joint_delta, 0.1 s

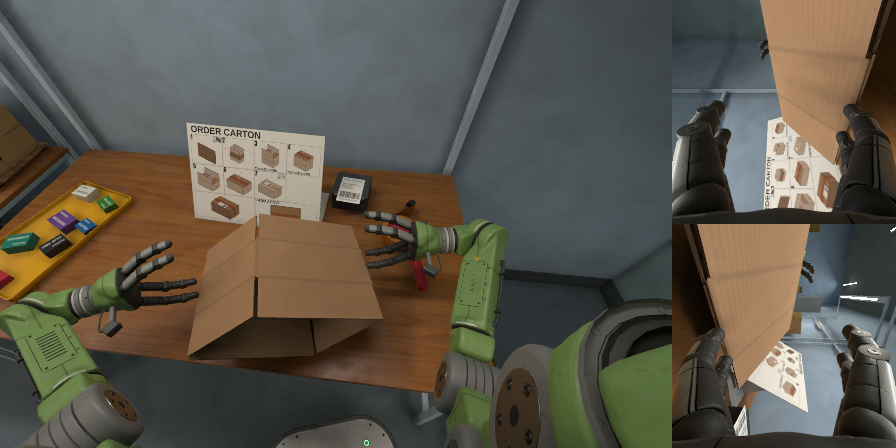R joints 31 -12 47 67 143 -141 -26, 477 -161 198, 22 97 -9, 0 10 100, 126, tips 18 -74 147, 18 74 147, -18 74 147, -18 -73 146. L joints 42 -7 73 19 159 -164 -24, 473 255 198, 24 -97 -4, 0 4 -100, 126, tips 19 74 146, 18 -74 147, -18 -74 147, -18 74 146. Torso joints 648. Base. Camera 108 -13 731, 63 -12 -77, -18 -98 0

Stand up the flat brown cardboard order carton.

R504504492506508496507500t500503501i500500500m500500500r500500500 L490511506474502499496499t500497501r500500500 B500500500
